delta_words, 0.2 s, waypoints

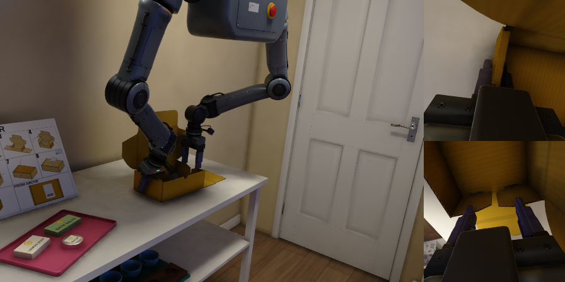R -40 522 1536, -1 100 1, -75 -1 66, 68. L -209 578 1369, -35 90 24, 63 4 77, 13. Base. Camera 610, 2 26 96, 100 -9 0

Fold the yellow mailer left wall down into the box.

R down 2 near 1 tipaway 0 open 1 L left 1 down 5 near 2 tipnear 1 ccw 1 tipleft 1 close 13 B500500500
